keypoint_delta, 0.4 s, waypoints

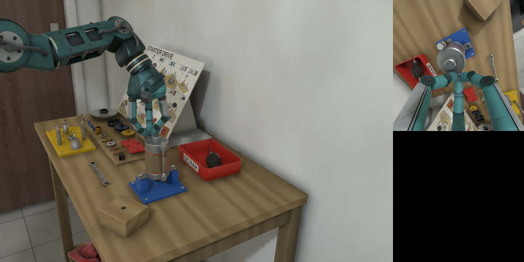R -110 343 811, 4 100 4, -92 2 39, 5, tips 0 -12 151, 9 5 151, -9 5 151. Base. Camera 494, 1 39 92, 100 -2 0

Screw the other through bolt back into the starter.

R499500500485501493517499510t500508496i491494495m510494494 B500500500
